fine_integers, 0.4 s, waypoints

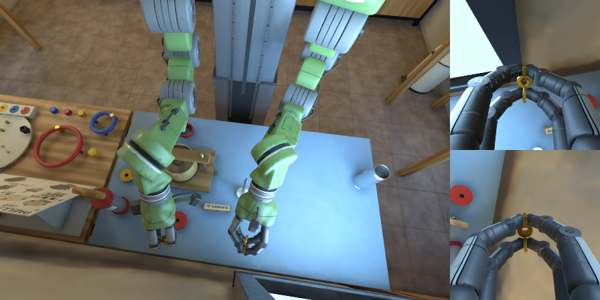R 599 -139 327, 49 4 -87, 82 31 48, 0, tips 19 -7 146, 18 7 146, -18 7 146, -18 -7 146. L 588 56 297, 70 -11 -71, -20 -98 -4, 0, tips 18 6 146, 18 -8 146, -18 -7 146, -18 7 146. Base. Camera 606 8 909, -40 -6 -91, -14 99 0
59923,-13932,32720,15744,22003,4593,0,1856,-663,14628,1842,743,14639,-1842,688,14604,-1842,-732,14574,58815,5629,29695,28517,-3035,11801,0,1845,628,14563,1842,-785,14598,-1842,-700,14600,-1842,713,14580,0,0,0

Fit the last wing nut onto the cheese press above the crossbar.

59135,-13920,33153,15709,21964,4632,0,1854,2200,12780,1842,-3257,11739,-1842,-3101,11813,-1842,3062,11876,58045,5616,30131,28490,-3043,11883,0,1844,-1928,13009,1842,3056,11762,-1842,3200,11700,-1842,-3101,11769,-8655,-451,20
